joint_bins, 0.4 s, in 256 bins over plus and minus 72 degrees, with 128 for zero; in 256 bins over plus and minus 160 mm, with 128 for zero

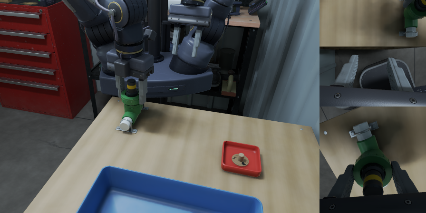R joints 6 33 38 98 -40 71 82, 444 -100 77, 0 0 -100, 56 83 0, 56. L joints -6 4 36 117 -29 54 -150, 360 54 165, 34 -16 -93, -41 -91 0, 46. Torso joints 440. Camera 1014 -87 433, -82 9 -57, 10 99 2

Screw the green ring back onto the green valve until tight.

117 124 112 128 136 123 203 108 128 128 128 128 128 128 128 107 128
